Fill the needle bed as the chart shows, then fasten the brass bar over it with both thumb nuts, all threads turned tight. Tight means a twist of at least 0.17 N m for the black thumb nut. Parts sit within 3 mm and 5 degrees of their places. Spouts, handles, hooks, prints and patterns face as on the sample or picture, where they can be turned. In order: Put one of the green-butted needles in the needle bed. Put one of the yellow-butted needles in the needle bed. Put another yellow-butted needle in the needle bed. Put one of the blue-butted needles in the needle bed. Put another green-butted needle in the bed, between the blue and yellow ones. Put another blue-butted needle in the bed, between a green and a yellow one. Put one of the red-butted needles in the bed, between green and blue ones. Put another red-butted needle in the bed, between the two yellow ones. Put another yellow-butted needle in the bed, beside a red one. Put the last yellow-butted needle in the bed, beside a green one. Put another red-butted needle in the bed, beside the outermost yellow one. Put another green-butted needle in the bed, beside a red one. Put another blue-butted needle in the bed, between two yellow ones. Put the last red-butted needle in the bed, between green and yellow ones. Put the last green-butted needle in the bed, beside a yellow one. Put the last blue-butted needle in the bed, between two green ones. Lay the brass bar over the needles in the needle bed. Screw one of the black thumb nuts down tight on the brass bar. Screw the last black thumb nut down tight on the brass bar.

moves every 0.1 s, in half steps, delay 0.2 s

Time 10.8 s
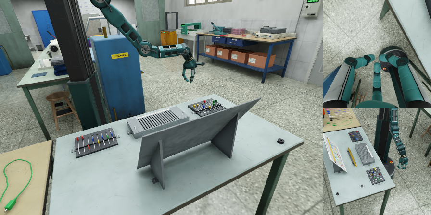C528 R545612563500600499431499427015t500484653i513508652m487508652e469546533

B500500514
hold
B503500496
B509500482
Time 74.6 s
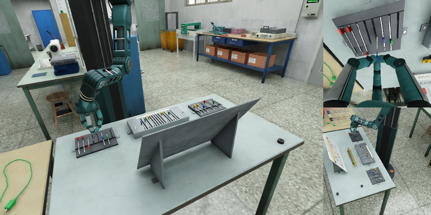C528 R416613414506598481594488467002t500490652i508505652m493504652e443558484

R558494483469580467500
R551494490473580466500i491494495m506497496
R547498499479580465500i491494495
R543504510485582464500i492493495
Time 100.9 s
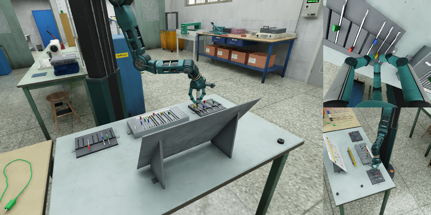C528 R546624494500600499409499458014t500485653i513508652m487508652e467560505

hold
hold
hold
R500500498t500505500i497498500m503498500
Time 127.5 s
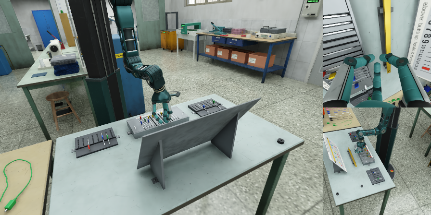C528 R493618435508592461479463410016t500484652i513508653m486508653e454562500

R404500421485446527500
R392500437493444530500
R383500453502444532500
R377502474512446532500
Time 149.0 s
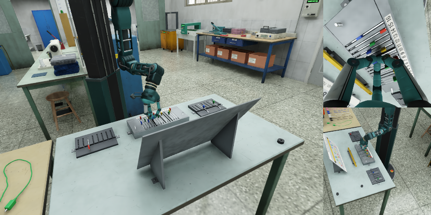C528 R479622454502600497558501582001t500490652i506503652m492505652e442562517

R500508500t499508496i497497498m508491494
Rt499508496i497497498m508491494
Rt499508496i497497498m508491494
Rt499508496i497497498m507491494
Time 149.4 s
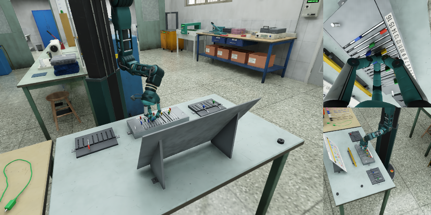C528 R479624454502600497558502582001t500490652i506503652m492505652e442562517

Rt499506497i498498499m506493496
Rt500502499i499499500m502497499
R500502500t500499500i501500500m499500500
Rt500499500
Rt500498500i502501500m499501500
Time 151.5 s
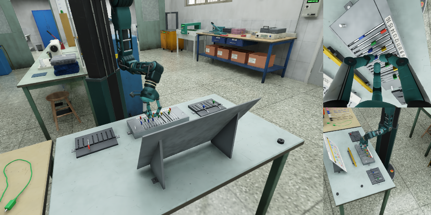C528 R477619453502600497558502582015t500484652i513508652m486508653e442562518

R404500435500500502500
R397502430500500502500
R393502429500500502500
R393500427
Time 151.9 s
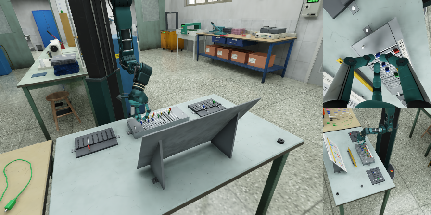C528 R462618443502600498558501582015t500484652i513508652m486508653e445562519

R393500427500500502500
R393500429
R393500429500498502500
R395502428
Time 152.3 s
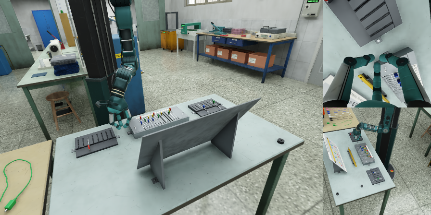C528 R439618428501600499558500582015t500484652i513508652m486508653e449562509

R400500431500500502500
R411502439
R433510456500500502500
R458522471
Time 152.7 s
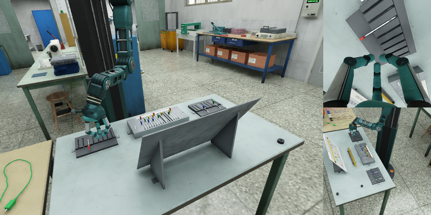C528 R417619414501600500557499582015t500484652i513508652m486508653e444560492

R481532487
R493538497
R500532500
R500518500
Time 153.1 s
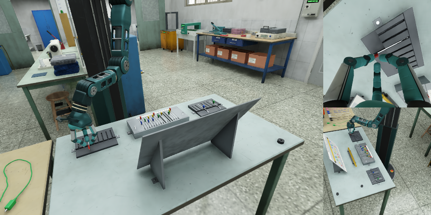C528 R406623407501600501557499582015t500484652i513508652m486508653e439557483

R502508500
hold
hold
hold
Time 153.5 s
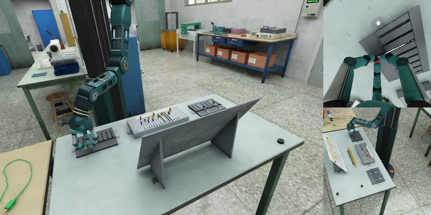C528 R406628407500600500557500582015t500484652i513508652m486508653e438557482

Rt500504501i497498501m504497500
hold
Rt500504500i496498500m505497500
Rt500506500i495497500m505497500
Rt500506500i495497500m505497500
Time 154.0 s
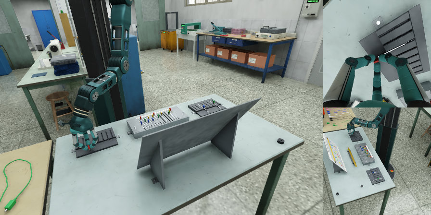C528 R406628407500600500557500582011t500487653i512507653m489507653e439557482

Rt500501499i499499499m502499499
Rt500503497i495497496m506496496
Rt500507495i491495493m510494493
R500498500i490495494m511494493
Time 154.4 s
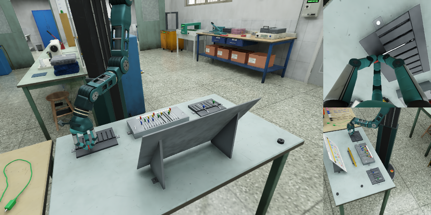C528 R406628407500600500557500582005t500489654i509505654m491505654e439557482

R500490500t500508496i492495495
R500476500
R500456500i493496496
R506446499498502498500m509494494
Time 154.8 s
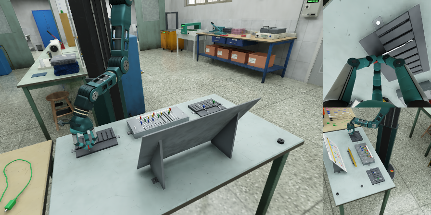C528 R406627407500600500557500582002t500489652i507504651m492505652e439557482

R521448494497508493500
R544456488492514481500
R572466480486524468500
R596474478484532458500
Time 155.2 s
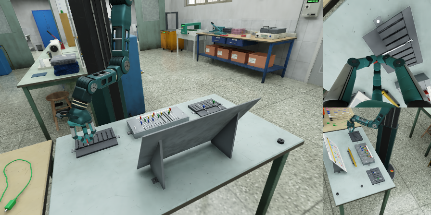C528 R408617406502600498559500581002t500490652i507504651m492505652e439558484

R612478481486536450500
R620480488492540445500
R623486495497546442500
R623492503505550440500
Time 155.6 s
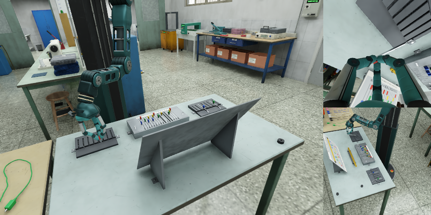C528 R428611402528595485573489567002t500490652i507504651m492505652e442559486

R620494510512552437500m509493494
R617496515518558435500m509493494
R607492516525562438500m509493494
R597488520530564441500m509493494
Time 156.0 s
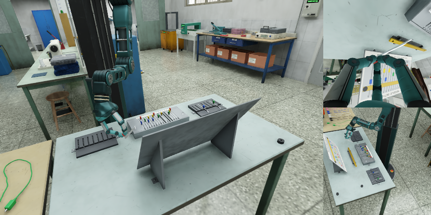C528 R455608401558576471580454538002t500490652i507504651m492505652e446560490

R585486521532566445500m509493494
R574490525537566450500m509493494
R563494531542568455500i494496497m509493495
R553500541548568462500i494496497m509493494
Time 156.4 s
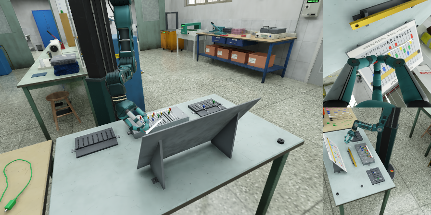C528 R476606405568556453560420492002t500490652i507504651m492505652e449561496

R543510553553568468500i494496497m509493494
R535516565556566473500m509493494
R525524577559564481500i494496496m509492494
R517528590563562490500i494496496m509492494
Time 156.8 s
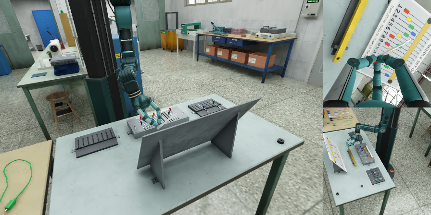C528 R488606413557556440520420443002t500490652i507504652m492505652e450562503

R509528604567560498500i494496496m508492494
R501526612566558504500i494496497m508492494
R494522617563552510500i494496497m508492494
R488516618560546517500i494496497m508492494
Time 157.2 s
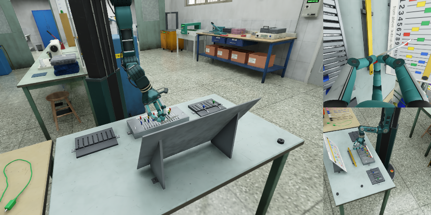C528 R491612432536578449480453414002t500490652i507504652m492505652e449562510

R481508614555540520500i494496497m508492494
R480504597545532520500t500508496m508492495
R483504572534522516500m508492495
R490510545520514510500i494496496m508492494
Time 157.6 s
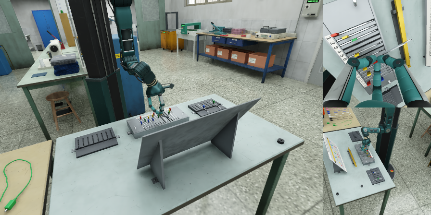C528 R489615458513597478452487413002t500490652i507504652m492505652e447562515

R494520520509508506500i495496497m509492494
R499526506i495496497m509492494
R500520500i495496497m509492494
R500510498i495496497m509492494
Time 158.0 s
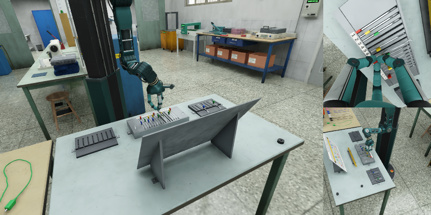C528 R486618469503600494443497418002t500490652i507504652m492505652e445562517

R500504498i495496497m508492494
Ri495496497m508491494
R500500500i495496497m509491494
Ri495496497m508491494
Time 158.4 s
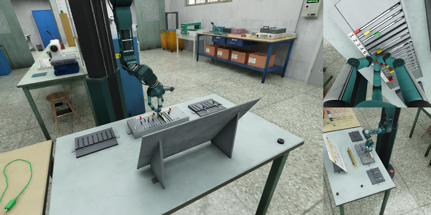C528 R486621469503600494443497418002t500490652i507504652m492505652e445562517

Rt499509496i495496497m508491494
Ri495496497m508491494
Rt499508496i495496497m508491494
R502502498503500504500i495496497m508491494
R504506497503500507500i495496497m508491494
R504510497503500507500i495496497m508491494
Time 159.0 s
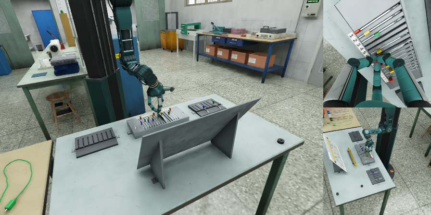C528 R486621469503600494443497418002t500490652i507504652m492505652e445562517

R502510498505500503500t499508496i495496497m508491494
R500510500t499508496i495496497m508491494
R500508500502500502500t499508496i496496497m508491494
Rt499508496i496496497m508491494
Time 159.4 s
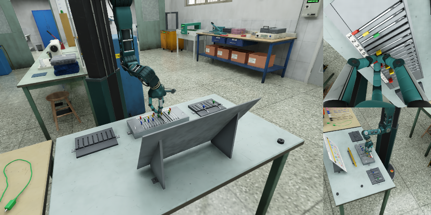C528 R486623469498600497443497418002t500490652i507504652m492505652e447562514

Rt499508496i496496497m508491494
Rt499508496i495496497m508491494
Rt499508496i496496497m508491494
Rt500504498i498498499m505495497
Rt500501500i499500500m500499500
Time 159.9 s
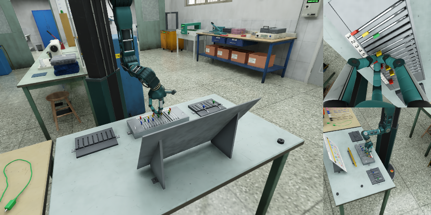C528 R486624469498600498443497418002t500490652i507504652m492505652e447562514

Rt500499500i501500500m499500500
Rt500499500i501501500m499501500
Rt500498499i502501499m499501499
Rt500497500i503502500m498501500
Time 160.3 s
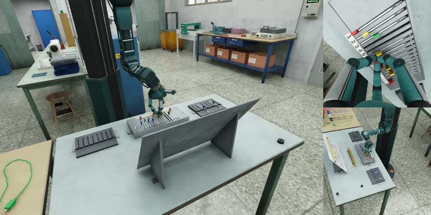C528 R486623469498600498443497418005t500488653i508505652m491505653e447562514

Rt500496499i503502500m497502499
Rt500498500i503502500m497502500
Rt500499500i503501500
hold
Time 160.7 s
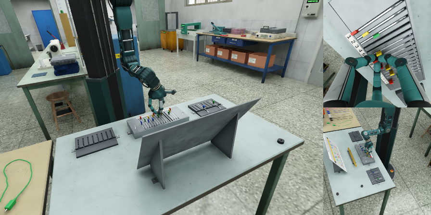C528 R486623469498600498443497418011t500485652i511506652m488507652e447562514

R500500502
R502500502
R502496502
R502492500
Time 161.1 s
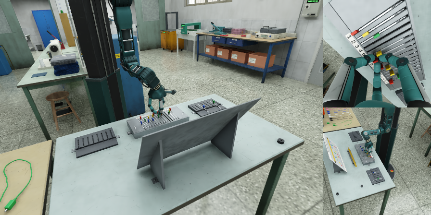C528 R486624469498600498443497418014t500485652i513508652m487508652e447562514

R500486500
R500476500
R507474503500502500500
R520484508500506500500
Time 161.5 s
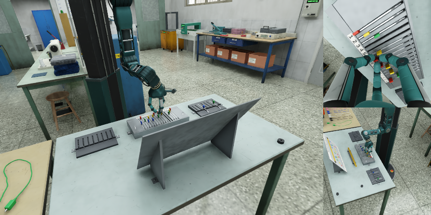C528 R487621469498600498443497418014t500485652i513508652m487508652e447562514

R542494517500512498500
R568498526500520498500
R590500536500526498500
R605500541500532498500
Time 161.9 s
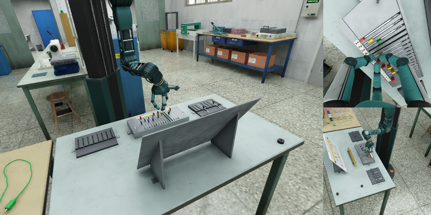C528 R493618471498600498438497422014t500485652i513508652m487508652e447562514

R614500544502534498500
R616500545502536498500
R616500545501536496500
R616502545499534496500
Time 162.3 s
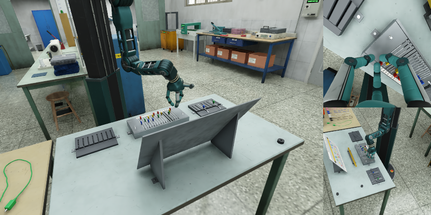C528 R515618480498600498422497438014t500485652i513508652m487508652e449562510

R616502545499534496500
R616500545501536496500
R616500545502536498500
R618500543502536498500
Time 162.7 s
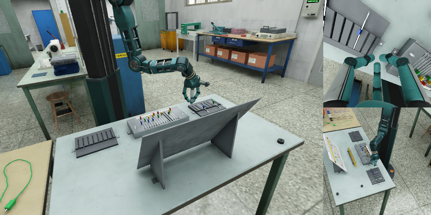C528 R543619490498600499407498463014t500485652i513508652m487508652e464561505

R614500542499534496500
R603500540499530496500
R581506531500524498500
R555518520500518498500
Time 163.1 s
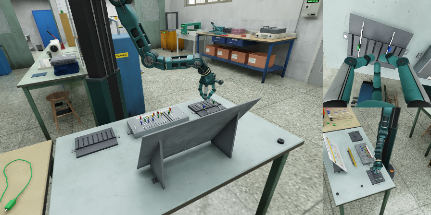C528 R564619498499600500401499484014t500485652i513508652m487508652e479557505

R530528511500510498500
R511536504
R502534500
R498524500
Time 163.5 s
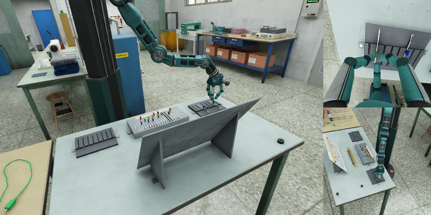C528 R574623502499600500400499495014t500485652i513508652m487508652e492550507

R502512500
hold
hold
hold
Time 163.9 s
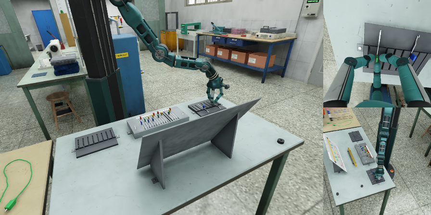C528 R574628502500600500400500495014t500485652i513508652m487508652e494549507

Rt500505500i497498500m504498500
hold
Rt500505500m504498500
Rt500505500i496498500m504497500
Rt500500499m504497500
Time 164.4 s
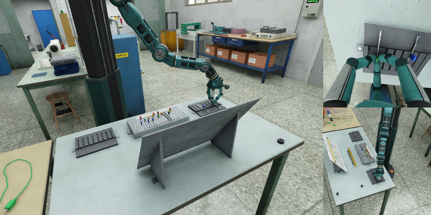C528 R574628502500600500400500495008t500489652i511506652m489506652e494549506

Rt500502498i497498498m504498497
Rt500506496i493496495m507496495
Rt500507497i493496495
R500496500t500507497
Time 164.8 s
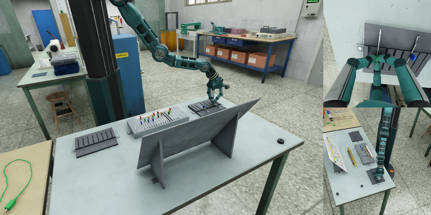C528 R574628502500600500400500495004t500489652i510506652m492504652e494549506

R498490500
R498478500i494496496
R498458500i494496496
R493446497
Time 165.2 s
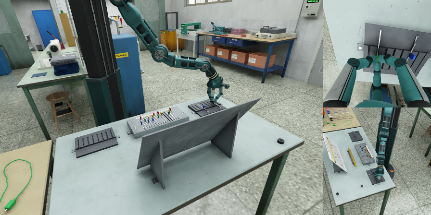C528 R574626502500600500400500495003t500490652i509505651m493504651e494550507

R480452490500502500500
R457466478i493495496m505497497
R428484465500502500500t500507497i493494496
R404494455500504500500i493494496
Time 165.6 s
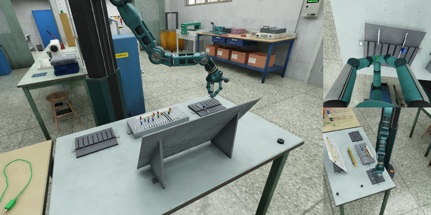C528 R571617501500600500400500495003t500491652i509505651m493504651e489552507

R391500449i493494496
R386500444500504502500i493494495
R386500444500504502500i493494495
R384502445498504502500i493494495
